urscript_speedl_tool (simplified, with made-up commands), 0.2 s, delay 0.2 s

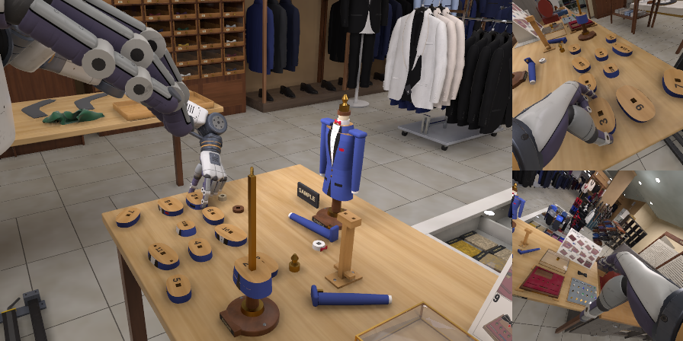R -104 92 237, 31 94 12, 88 -34 33, 96, tips 15 -12 123, 21 106 124, 4 106 125, -13 107 122, -28 104 102. L -168 592 1149, -37 91 -20, -47 0 88, 55, tips 15 2 124, 15 -93 125, 7 -44 74, -10 -40 66, -21 -39 60. Camera 1458, 0 40 92, 100 0 0

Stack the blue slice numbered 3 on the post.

right: speedl(in_tool([0.000, 0.000, 0.000, 0.00, 0.00, 0.00]), a=5)
right: rq_move(0)
right: set_thumb([0.000, 0.000, 0.000])
right: set_index([0.000, 0.000, 0.000])
right: set_middle([0.000, 0.000, 0.000])
right: set_ring([0.000, 0.000, 0.000])
right: set_little([0.000, 0.000, 0.000])
left: speedl(in_tool([0.000, 0.000, 0.000, 0.00, 0.00, 0.00]), a=5)
left: rq_move(152)
left: set_thumb([0.006, -0.084, 0.004])
left: set_index([0.005, 0.054, 0.004])
left: set_middle([0.000, 0.000, -0.016])
left: set_ring([0.000, 0.000, -0.015])
left: set_little([-0.001, 0.000, -0.010])
